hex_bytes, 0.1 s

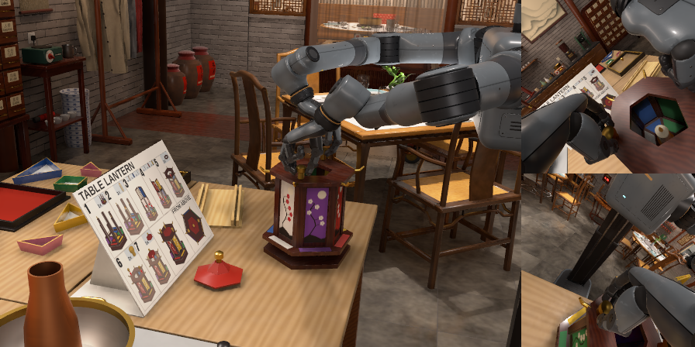R 179 449 1479, 0 100 0, 87 0 -49, 21, tips 17 27 124, 25 65 125, 6 64 125, -13 40 67. L 112 453 1323, 1 100 2, 93 -1 -38, 18, tips 18 -30 123, 25 -65 124, 6 -63 123, -14 -43 56. Base. Camera 712, 1 33 94, 100 -3 0

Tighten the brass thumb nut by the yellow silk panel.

7FF7FD7F88078069FDF7E80986C7CC7F37C87E58007CB7E28008008008018068077E78069F2F9480B7C37E47FF81F7F180080F7F1800800800800800800
